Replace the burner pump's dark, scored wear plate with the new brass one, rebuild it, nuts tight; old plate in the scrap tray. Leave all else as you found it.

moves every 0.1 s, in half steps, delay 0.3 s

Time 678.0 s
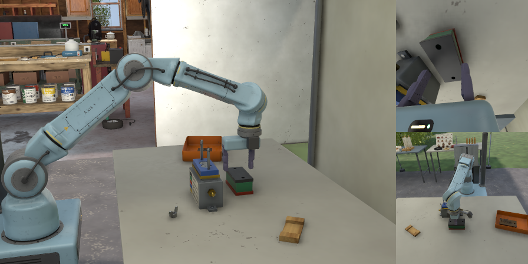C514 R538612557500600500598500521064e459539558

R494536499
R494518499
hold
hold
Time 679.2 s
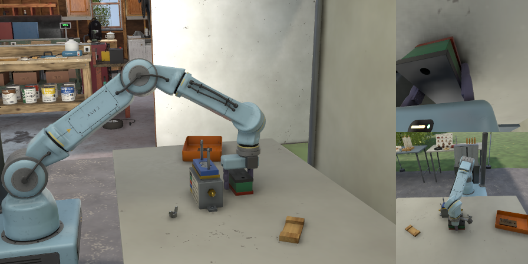C514 R538625556500600500598500521057e461543559

hold
hold
R500484500
R500466500
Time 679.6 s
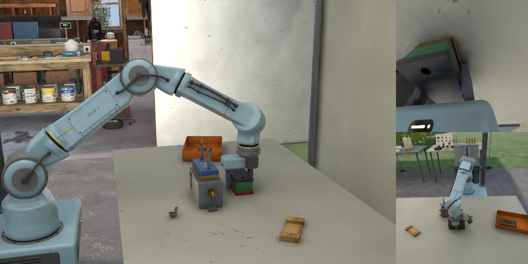C514 R538625556500600500598500521053e461543559

R496436497
R493410495
R489398492
R482394487
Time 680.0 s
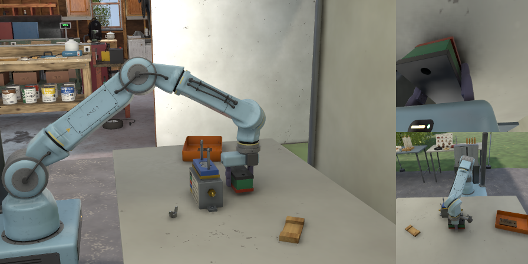C514 R538621556500600500598499521053e461542558

R473398479
R464400472
R453408464
R444420458
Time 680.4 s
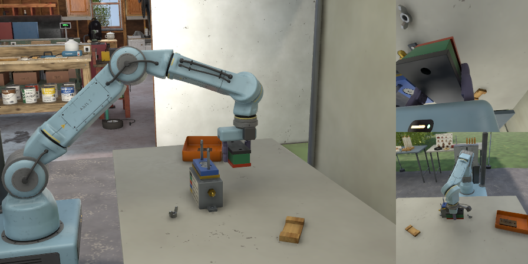C514 R535601554501600500598499521053e455534556

R437438451
R434456448
R440480456
R457498468
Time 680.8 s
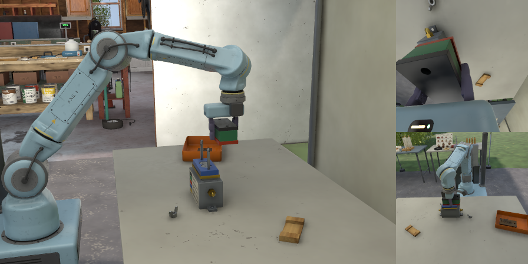C514 R524583546501600500598499521053e444523552

R478514484
R491514492
R496508497
R498498500
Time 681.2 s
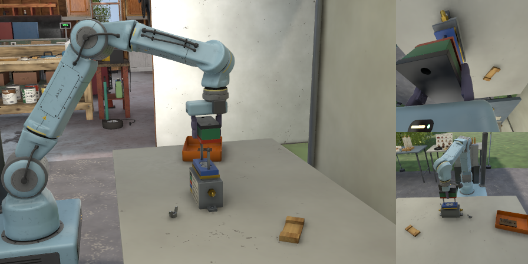C514 R514581538501600500598499521053e433516548

hold
hold
hold
R498494500
